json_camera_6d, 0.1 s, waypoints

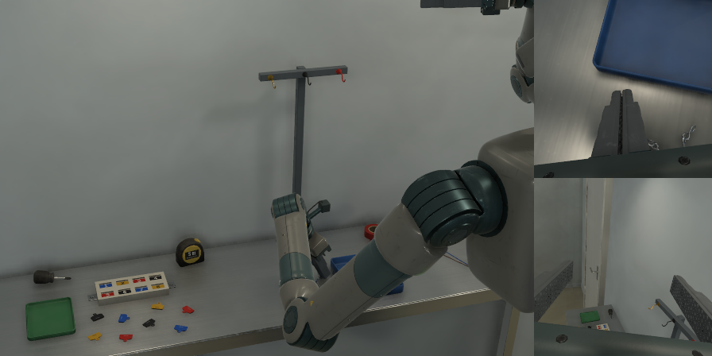R 327 -384 1636, -100 1 10, 8 -42 91, 128. L 149 246 2042, 37 65 66, 61 36 -71, 1. Camera 1160, 2 -89 -45
{"right": {"position": [0.327, -0.384, 1.636], "rotation": [-0.053, -0.909, -0.412, 0.082, -0.416, 0.906], "gripper": 0.128}, "left": {"position": [0.149, 0.246, 2.042], "rotation": [0.701, -0.664, 0.260, 0.607, 0.365, -0.706], "gripper": 0.001}}

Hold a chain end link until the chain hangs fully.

{"right": {"position": [0.326, -0.384, 1.636], "rotation": [-0.053, -0.909, -0.414, 0.082, -0.417, 0.905], "gripper": 0.128}, "left": {"position": [0.147, 0.234, 2.036], "rotation": [0.698, -0.667, 0.260, 0.611, 0.366, -0.702], "gripper": 0.000}}
